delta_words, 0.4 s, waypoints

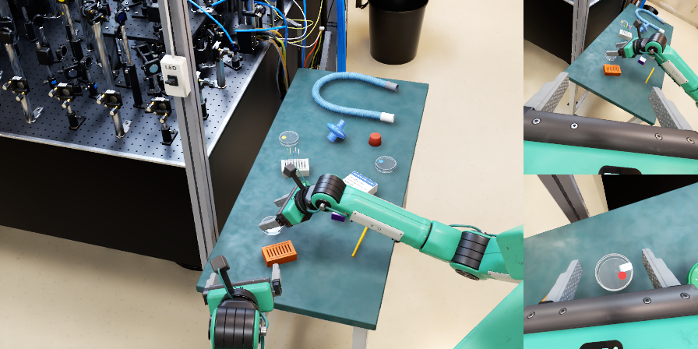R -38 1280 1260, -67 66 34, 44 -1 90, 82. L -84 1016 839, 3 44 90, 99 -13 3, 110. Base. Camera 1332, -3 67 74, 100 5 0

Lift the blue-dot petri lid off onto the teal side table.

R right 48 up 47 away 33 cw 1 tipleft 1 L right 0 tipaway 0 B500500500
